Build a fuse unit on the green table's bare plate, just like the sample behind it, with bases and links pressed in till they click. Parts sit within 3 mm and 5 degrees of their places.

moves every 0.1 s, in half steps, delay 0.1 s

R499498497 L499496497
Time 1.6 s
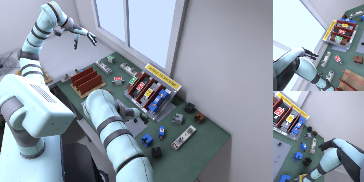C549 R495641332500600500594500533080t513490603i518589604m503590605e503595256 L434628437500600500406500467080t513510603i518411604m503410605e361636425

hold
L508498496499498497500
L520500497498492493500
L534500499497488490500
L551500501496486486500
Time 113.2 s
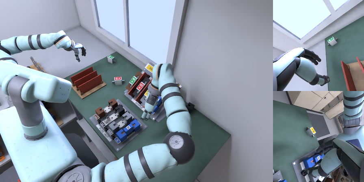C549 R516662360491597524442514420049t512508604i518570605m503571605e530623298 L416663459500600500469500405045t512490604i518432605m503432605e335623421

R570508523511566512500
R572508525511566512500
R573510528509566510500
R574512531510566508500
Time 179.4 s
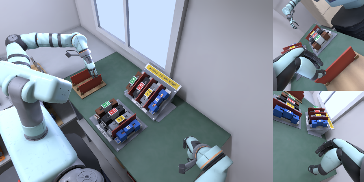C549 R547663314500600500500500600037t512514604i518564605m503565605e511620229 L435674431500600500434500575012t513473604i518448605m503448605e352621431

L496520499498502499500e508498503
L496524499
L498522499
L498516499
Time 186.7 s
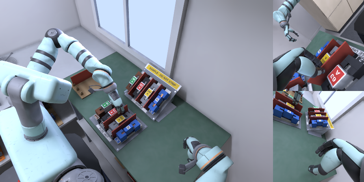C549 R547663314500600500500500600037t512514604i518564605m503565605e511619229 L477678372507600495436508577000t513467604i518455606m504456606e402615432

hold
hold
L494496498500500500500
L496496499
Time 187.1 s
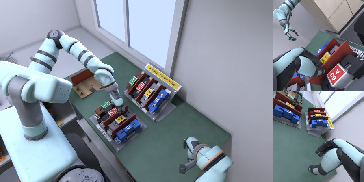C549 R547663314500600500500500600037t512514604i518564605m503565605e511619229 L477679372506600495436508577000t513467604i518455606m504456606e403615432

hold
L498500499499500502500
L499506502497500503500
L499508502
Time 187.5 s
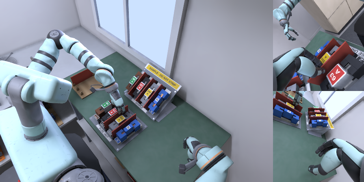C549 R547663314500600500500500600037t512514604i518564605m503565605e511619229 L477680372505600493436508577000t513467604i518455606m504456606e403616432

L497508501
L497508501
hold
L498500499
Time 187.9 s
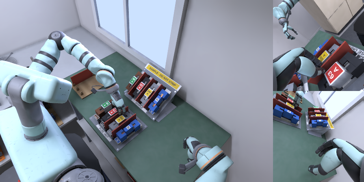C549 R547663314500600500500500600037t512514604i518564605m503565605e511619229 L478682373505600493436508576000t513467604i518455606m504456606e404617432

hold
hold
L496498501t501490497i500508497m500504498
L496496501t500497499i500503499m500501499
L496494501t500501500i500499500m500499500
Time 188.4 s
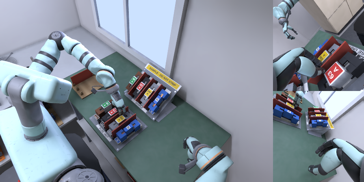C549 R547663314500600500500500600037t512514604i518564605m503565605e511619229 L478682373505600493436508576000t513468605i518456606m504456606e404617432

Lt500501500i499498500m500498500
L496492501t500502500i499498500m500498500
L497490501t500503500i500498500m500498500
L497482501t500506500i500494500m500494500
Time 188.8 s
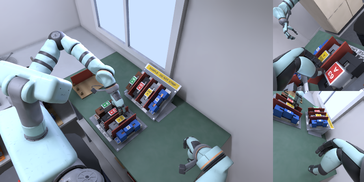C549 R547663314500600500500500600037t512514604i518564605m503565605e511619229 L477681373505600493436508576003t513469605i517453606m504453606e403617432

L495472502t500506500m500495500
L483460517497500501500t500502500i500496500
L467452539
L447456564i500500499
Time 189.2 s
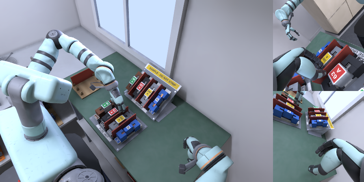C549 R548663314500600500500500600037t512514604i518564605m503565605e511619229 L475674376504600492436509576013t513474605i518448606m504448606e396616434

L434466583499500502500i500501499
L428476589501498503500
L427484591506498502500
L427488593508500501500
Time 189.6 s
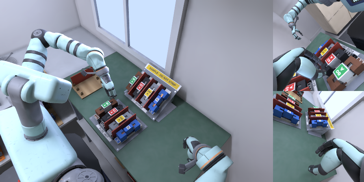C549 R547663314500600500500500600037t512514604i518564605m503565605e511619229 L461668393504600493435508576012t513473605i518449605m504448606e374617436

L427490591508500501500
L427494591508500501500
L427498593510500501500
L426502595509498503500
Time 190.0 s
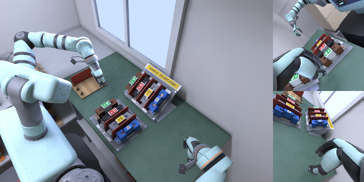C549 R547663314500600500500500600037t512514604i518564605m503565605e511619229 L446666414505600498435504576012t513473605i518449605m504448606e356619432

L427502593
L427506593503500503500
L429510592502500505500
L436514584
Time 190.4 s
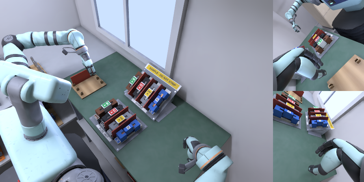C549 R547663314500600500500500600037t512514604i518564605m503565605e511619229 L430668434503600501435501576012t513473605i518449605m504448606e346621428

L445518570501498504500
L460522552501498504500
L473524533499500504500
L486514516
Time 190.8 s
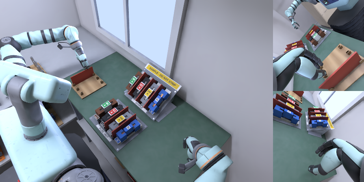C549 R547663314500600500500500600037t512514604i518564605m503565605e511619229 L420672448501600500434500575012t513473605i518449605m504448606e345623428

hold
L499498497
hold
hold
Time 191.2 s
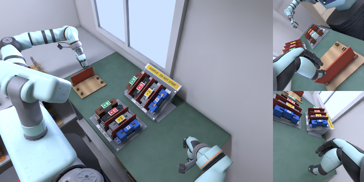C549 R547663314500600500500500600037t512514604i518564605m503565605e511619229 L419674449500600500434500575012t513473605i518449605m504448606e345623428

hold
hold
L501498498
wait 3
L497508497t500504500i500496500m500496499
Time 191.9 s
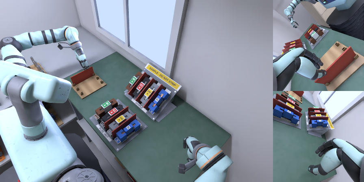C549 R547663314500600500500500600037t512514604i518564605m503565605e511619229 L419674449500600500434500575012t513473605i518449605m504448606e345623428

L496518499502498501500
L498522499m500497500
L498522499
L498516499
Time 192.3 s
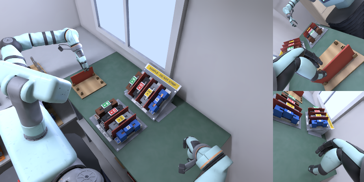C549 R547663314500600500500500600037t512514604i518564605m503565605e511619229 L419678449500600501433499575019t513477605i518445605m504444605e345624428

L499508497
L499502497
hold
hold
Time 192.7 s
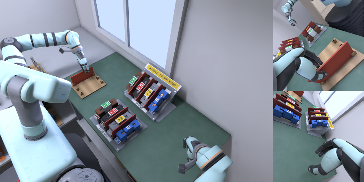C549 R547663314500600500500500600037t512514604i518564605m503565605e511619229 L419681449500600501433499575019t513477605i518445605m504444605e345624429

Lt500496500i500502500m500503500
Lt500494500i500504500m500506500
Li500504500
Lt500495500i500505500m500506500
Lt500495500i500505500m500506500
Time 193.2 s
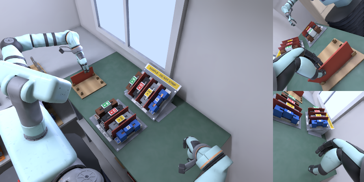C549 R547663314500600500500500600037t512514604i518564605m503565605e511619229 L419681449500600501433499575009t513471605i518449605m504450606e345624429

Lt500495500i500505500m500506500
Lt500495500i500505500m500506500
Lt500499500i500505500m500501499
Li500505500
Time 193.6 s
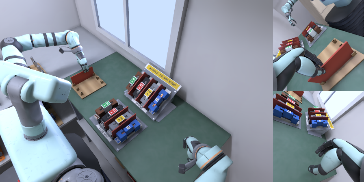C549 R547663314500600500500500600037t512514604i518564605m503565605e511619229 L419680449500600501433499575001t513469605i518454606m503455606e345624429

Lt501493498i500502499m500504498
Lt501487495i499505497m500505498
Lt502483494i499507496m500506498
hold
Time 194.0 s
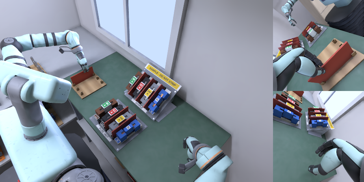C549 R547663314500600500500500600037t512514604i518564605m503565605e511619229 L419681449500600501433499575000t513467605i517455605m503455606e345624429

L499492497
L499488497m501507497
L498484499t501486495
L498478499
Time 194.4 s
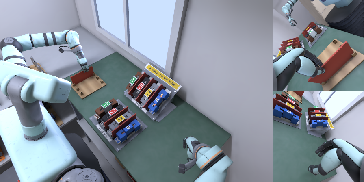C549 R547663314500600500500500600037t512514604i518564605m503565605e511619229 L419679449500600501434499575000t513467605i517455605m503455606e345624428

L499470497
L499462496
L509452482501500496500
L522444463503500492500
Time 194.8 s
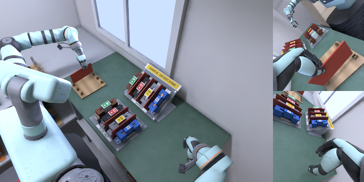C549 R547663314500600500500500600037t512514604i518564605m503565605e511619229 L420671447501600501433500575000t513467605i517455605m504456606e344622427

L539446439504500489500
L552452419504498489500
L561460407501500492500
L566468405
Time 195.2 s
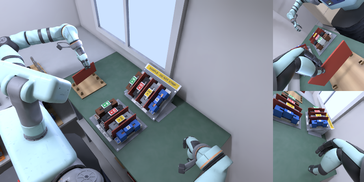C549 R547663314500600500500500600037t512514604i518564605m503565605e511619229 L432660429508600504433502575000t513467605i517455605m504456606e345621427

L568476405495500502500m500505497
L570480406494498506500e567486526
L570484406493500508500e580480524
L570488404493500508500
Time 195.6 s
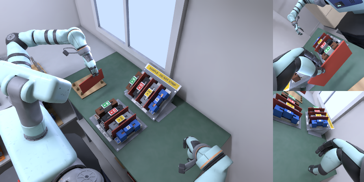C549 R547663314500600500500500600037t512514604i518564605m503565605e511619229 L446657411503600501433501574000t513467605i517454605m503456605e358618432

L570496404494500506500
L570502406497500503500
L562508416498500499500
L553514430498498493500
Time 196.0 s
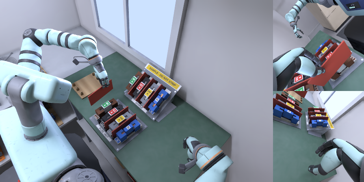C549 R547663314500600500500500600037t512514604i518564605m503565605e511619229 L461658391499600499433500574000t513467605i517454605m503456605e379615435

L537520449499498491500
L522522468501500492500
L510514484
Lt500486494i500509496m500504498
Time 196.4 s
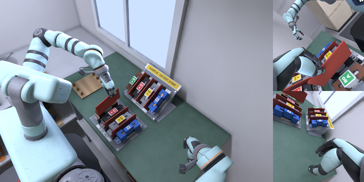C549 R547663314500600500500500600037t512514604i518564605m503565605e511619229 L468662384504600500433503574000t513467605i517454605m503456605e386615435

hold
L496498499
hold
L498498499502506501500
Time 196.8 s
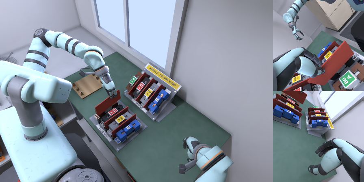C549 R547663314500600500500500600037t512514604i518564605m503565605e511619229 L467662384504600500433503574000t513467604i518455605m503455605e386615435

L497498501503512499500
L497498501503516499500
L497498501503514499500
L498498499502508501500
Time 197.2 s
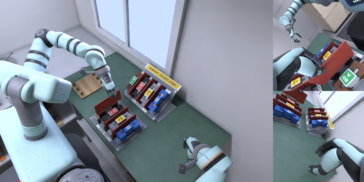C549 R547663314500600500500500600037t512514604i518564605m503565605e511619229 L468663384505600501441502580000t513467604i518455605m503455605e388616435

hold
hold
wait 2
L496498501
hold
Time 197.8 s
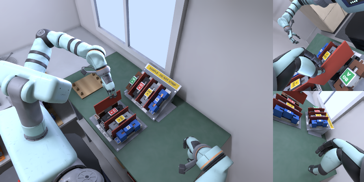C549 R547663314500600500500500600037t512514604i518564605m503565605e511619229 L468663384504600501441501581000t513467604i518455605m503455605e388616435

L496496501
hold
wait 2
L498498499501494496500
L498500499503490492500e488490498
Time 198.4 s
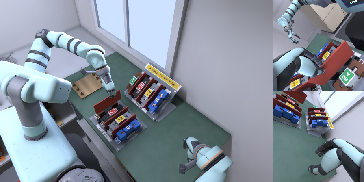C549 R547663314500600500500500600037t512514604i518564605m503565605e511619229 L467663384505600501441502581000t513467604i518455605m503455605e387616435

L496516499
L498534499501498498500
L498542499
L497540501
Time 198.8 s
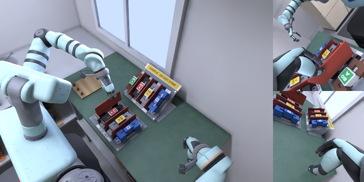C549 R547663314500600500500500600037t512514604i518564605m503565605e511619229 L468668384508600503438502578000t513467604i518455605m503455605e387617436

L497530501
L496516499
L496506499
hold
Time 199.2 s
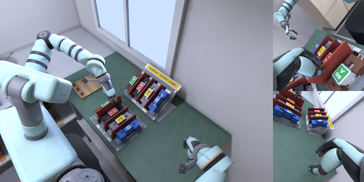C549 R547663314500600500500500600037t512514604i518564605m503565605e511619229 L468674384508600503438503578000t513467604i518455605m503455605e388619436

hold
hold
L498496499498498499500
L498496499496498499500
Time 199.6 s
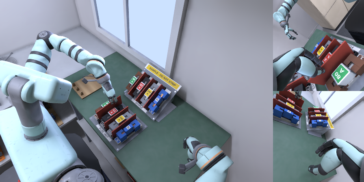C549 R547663314500600500500500600037t512514604i518564605m503565605e511619229 L468674384508600502437503578000t513467604i518455605m503455605e388619436

L496498499
L496502499
L498504499
L498504499
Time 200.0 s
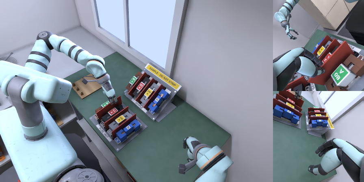C549 R547663314500600500500500600037t512514604i518564605m503565605e511619229 L468675384508600501437504578000t513467604i518455605m503455605e388620437

L496506499
L494508498
L493506495
L490502492497500501500
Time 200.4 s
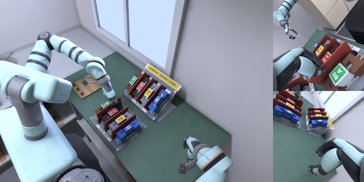C549 R547663314500600500500500600037t512514604i518564605m503565605e511619229 L467677383508600501437504578000t513467604i518455605m503455605e388621437

L494502498494500506500
L502504505490500509500
L502504505494500506500
L500500500
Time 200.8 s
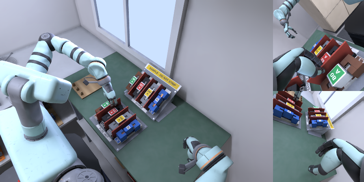C549 R547663314500600500500500600037t512514604i518564605m503565605e511619229 L467679384503600496437505577000t513467604i518455605m503455605e389623437

hold
hold
hold
hold
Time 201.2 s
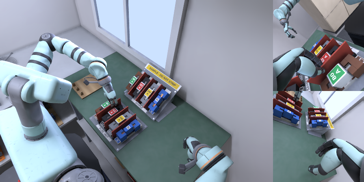C549 R547663314500600500500500600037t512514604i518564605m503565605e511619229 L467679383503600496437505577000t513467604i518455605m503455605e389623437

L499504502499500504500
L501510504496500505500
L499510502
L497508501
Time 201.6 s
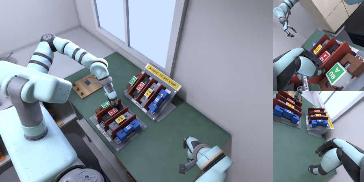C549 R547663314500600500500500600037t512514604i518564605m503565605e511619229 L468681384501600494437505577000t513467604i518455605m503455605e390624437

L498504499
L498502499
hold
Lt499486495i498510496
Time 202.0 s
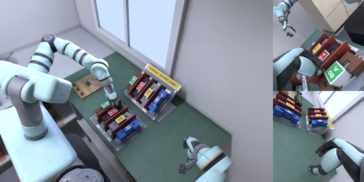C549 R547663314500600500500500600037t512514604i518564605m503565605e511619229 L468682384501600495437505577000t512467604i517455605m503455605e390625438

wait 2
Lt500493497i500505498m501503499
L497496501t501500500i501500500m500501500
Lt501501500i501499500m500499500
L498494499t500501500i501498500m500498500
L496492499t500502500i501498500m500497500
L496490501t500503500i500497500m500497500
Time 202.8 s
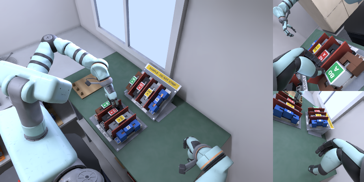C549 R547663314500600500500500600037t512514604i518564605m503565605e511619229 L468681384501600495437505577003t513469605i518452605m503453606e390625438

L496482501t500509500i500492500m500491500
L497472503t500511500
L495454515502500501500t500507500
L490442535504500501500t500502500
